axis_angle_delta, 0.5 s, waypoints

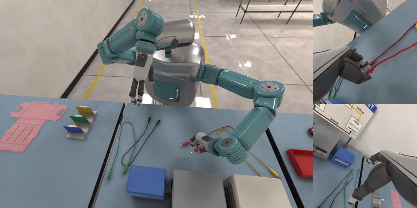R 494 45 1189, 0 0 -100, 100 0 0, 96, tips 15 -12 123, 21 106 124, 4 106 125. L 494 297 896, 11 -9 -99, 61 79 0, 7, tips 15 -35 124, 23 -56 126, 4 -58 125. Base. Camera 810 245 1556, -57 -29 -77, -41 91 -4

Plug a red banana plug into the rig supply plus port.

right position: 0.0 0.0 0.0
left position: -4.0 10.2 2.8; rotation: 0.01 0.01 1.00 32.2; gripper: 0.0; thumb: 0.2 -2.3 -0.9; index: -0.3 1.5 -0.7; middle: 0.1 0.8 -0.4
base: 0.0 0.0 0.0
